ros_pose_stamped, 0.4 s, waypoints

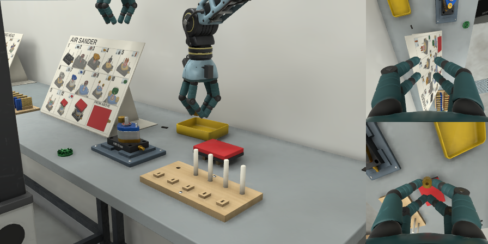R 384 -134 993, 0 -1 -100, 94 -33 0, 14, tips 18 -15 131, 19 16 131, -19 6 130, -19 -5 130. L 373 190 1213, 0 0 -100, -99 10 0, 26, tips 19 21 131, 19 -21 131, -19 -21 131, -19 21 131. Base. Camera -324 -785 1258, 67 68 -29, 71 -71 -1
right_pose: {position: {x: 0.3838, y: -0.1336, z: 0.9926}, orientation: {x: 0.816, y: 0.578, z: -0.002, w: 0.002}}
right_gripper: {position: 0.0142}
right_thumb: {thumb_x: 0.0183, thumb_y: -0.0147, thumb_z: 0.1308}
right_index: {index_x: 0.0186, index_y: 0.0156, index_z: 0.1306}
right_middle: {middle_x: -0.0186, middle_y: 0.0057, middle_z: 0.1301}
right_ring: {ring_x: -0.0186, ring_y: -0.0053, ring_z: 0.1301}
left_pose: {position: {x: 0.3727, y: 0.1903, z: 1.2132}, orientation: {x: -0.670, y: 0.743, z: 0.000, w: 0.001}}
left_gripper: {position: 0.0264}
left_thumb: {thumb_x: 0.0187, thumb_y: 0.0212, thumb_z: 0.1309}
left_index: {index_x: 0.0186, index_y: -0.0214, index_z: 0.1310}
left_middle: {middle_x: -0.0186, middle_y: -0.0207, middle_z: 0.1312}
left_ring: {ring_x: -0.0186, ring_y: 0.0211, ring_z: 0.1308}
base: {forward: 0.0000, left: 0.0000, turn_left: 0.000}

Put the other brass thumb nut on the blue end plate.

right_pose: {position: {x: 0.3560, y: -0.1058, z: 1.0090}, orientation: {x: 0.643, y: 0.766, z: -0.002, w: 0.001}}
right_gripper: {position: 0.0000}
right_thumb: {thumb_x: 0.0183, thumb_y: -0.0043, thumb_z: 0.1265}
right_index: {index_x: 0.0186, index_y: -0.0011, index_z: 0.1236}
right_middle: {middle_x: -0.0186, middle_y: -0.0081, middle_z: 0.1226}
right_ring: {ring_x: -0.0186, ring_y: 0.0084, ring_z: 0.1227}
left_pose: {position: {x: 0.3727, y: 0.1902, z: 1.2131}, orientation: {x: -0.670, y: 0.743, z: 0.000, w: 0.000}}
left_gripper: {position: 0.0261}
left_thumb: {thumb_x: 0.0185, thumb_y: 0.0205, thumb_z: 0.1312}
left_index: {index_x: 0.0186, index_y: -0.0215, index_z: 0.1310}
left_middle: {middle_x: -0.0186, middle_y: -0.0204, middle_z: 0.1311}
left_ring: {ring_x: -0.0186, ring_y: 0.0205, ring_z: 0.1308}
base: {forward: 0.0001, left: 0.0000, turn_left: 0.000}
